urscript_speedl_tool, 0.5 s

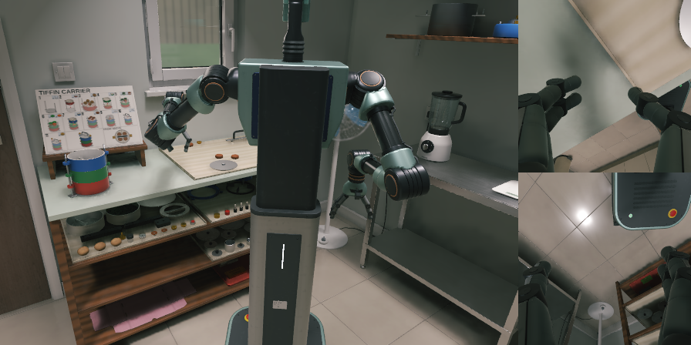R 379 671 1225, 0 100 0, -100 0 6, 126, tips 0 -75 146, 12 74 147, -12 74 147. L -366 539 1587, 0 100 0, 99 0 -15, 56, tips 0 37 145, 12 -35 147, -12 -36 146. Base. Camera 1465, 1 38 93, 100 -3 0

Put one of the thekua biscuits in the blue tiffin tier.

speedl(in_tool([0.000, -0.002, 0.001, 0.00, 0.00, 0.00]), a=5) # right
rq_move(0) # right
set_thumb([0.000, 0.000, 0.000]) # right
set_index([0.000, 0.000, 0.000]) # right
set_middle([0.000, 0.000, 0.000]) # right
speedl(in_tool([0.001, 0.002, -0.001, 0.00, 0.00, 0.00]), a=5) # left
rq_move(142) # left
set_thumb([0.000, 0.000, 0.000]) # left
set_index([0.000, 0.000, 0.000]) # left
set_middle([0.000, 0.000, 0.000]) # left
set_base([0.171, -0.182, -0.247])
